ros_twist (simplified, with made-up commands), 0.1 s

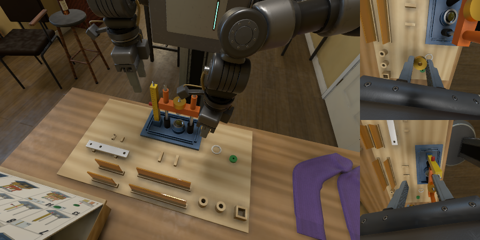R 470 -80 1096, -3 9 -100, -98 -20 1, 53. L 512 131 999, -2 -7 -100, -99 16 1, 27. Base. Camera 829 128 1442, -59 -14 -80, -26 96 2

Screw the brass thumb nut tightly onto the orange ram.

right_twist: {linear: {x: 0.132, y: -0.242, z: 0.114}, angular: {x: -0.19, y: -0.02, z: -0.29}}
right_gripper: {position: 0.053}
left_twist: {linear: {x: -0.140, y: -0.202, z: 0.070}, angular: {x: -0.03, y: 0.03, z: 1.61}}
left_gripper: {position: 0.022}
cmd_vel: {linear: {x: 0.000, y: 0.000}, angular: {z: 0.00}}
